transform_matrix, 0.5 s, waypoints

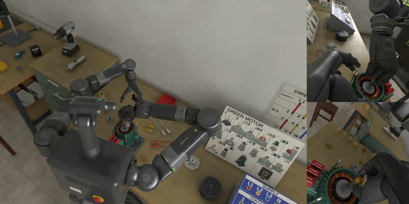R 342 16 209, 3 7 -100, 30 95 7, 0, tips 15 38 123, 16 60 125, 6 45 62, -10 43 56, -22 42 51. L 431 30 260, -80 15 -58, 18 98 0, 73, tips 15 -3 124, 24 -90 126, 6 -91 126, -10 -41 66, -22 -39 59. Base. Camera -330 -319 1225, 64 18 -75, 32 -94 5
right matrix: -0.955 0.295 0.026 0.342 0.297 0.953 0.067 0.016 -0.005 0.072 -0.997 0.209; gripper: 0.000; thumb: 0.015 0.038 0.123; index: 0.016 0.060 0.125; middle: 0.006 0.045 0.062; ring: -0.010 0.043 0.056; little: -0.022 0.042 0.051
left matrix: -0.568 0.183 -0.803 0.431 0.109 0.983 0.147 0.030 0.816 -0.004 -0.578 0.260; gripper: 0.073; thumb: 0.015 -0.003 0.124; index: 0.024 -0.090 0.126; middle: 0.006 -0.091 0.126; ring: -0.010 -0.041 0.066; little: -0.022 -0.039 0.059
base: 0.000 0.000 0.000

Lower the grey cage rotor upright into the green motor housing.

right matrix: -0.955 0.296 0.027 0.341 0.297 0.952 0.069 0.016 -0.006 0.074 -0.997 0.204; thumb: 0.022 0.077 0.099; index: 0.027 0.013 0.092; ring: -0.011 0.043 0.056
left gripper: 0.072; index: 0.024 -0.091 0.126; little: -0.021 -0.039 0.059
